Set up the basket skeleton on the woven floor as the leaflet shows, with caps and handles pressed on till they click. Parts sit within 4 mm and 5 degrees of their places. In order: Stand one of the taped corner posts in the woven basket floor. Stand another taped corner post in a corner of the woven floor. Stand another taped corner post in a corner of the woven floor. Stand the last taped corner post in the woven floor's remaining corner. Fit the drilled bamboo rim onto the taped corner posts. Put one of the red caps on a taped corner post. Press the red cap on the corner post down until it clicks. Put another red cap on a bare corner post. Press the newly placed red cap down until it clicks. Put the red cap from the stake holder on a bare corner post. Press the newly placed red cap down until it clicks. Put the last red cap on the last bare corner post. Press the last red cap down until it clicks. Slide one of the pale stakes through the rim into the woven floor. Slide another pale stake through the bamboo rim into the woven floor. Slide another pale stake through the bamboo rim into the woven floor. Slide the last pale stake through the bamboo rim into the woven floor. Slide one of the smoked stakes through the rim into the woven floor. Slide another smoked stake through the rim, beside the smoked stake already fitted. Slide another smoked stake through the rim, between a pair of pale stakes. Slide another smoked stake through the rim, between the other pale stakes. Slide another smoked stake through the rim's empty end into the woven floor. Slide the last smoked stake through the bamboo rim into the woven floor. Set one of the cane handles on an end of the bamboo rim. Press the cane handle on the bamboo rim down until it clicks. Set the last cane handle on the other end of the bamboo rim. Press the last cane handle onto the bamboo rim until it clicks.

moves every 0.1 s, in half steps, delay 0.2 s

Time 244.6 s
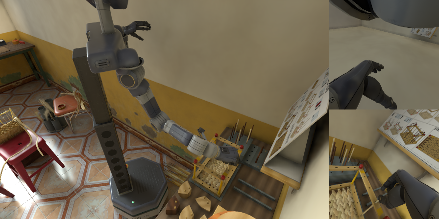C538 R573691396529595508596471503004t514530624i516558626m506541596r490540566l479539560e487671445 L465597587585545527448573544096t515512623i521394624m504394625r487393622l472396602e415666580

R545498585m500500504
R545498585497500499500m500501504
R545498585m500501504
R544498584498500501500m500501504
R545498585498498501500m499501504
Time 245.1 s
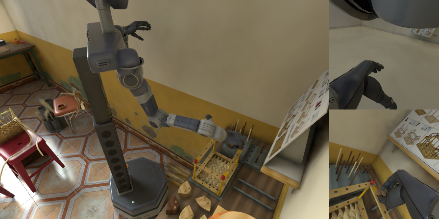C538 R586691419528596507596472503004t514530624i516558626m506541602r490540566l479539560e485672452 L465597587585545527448573544096t515512623i521394624m504394625r487393622l472396602e415667580

R545496585m499501504
R545498585497500499500m500501504
R544498584m500501504
R536498572498500501500i499500500m500501504
R528496556m500502504
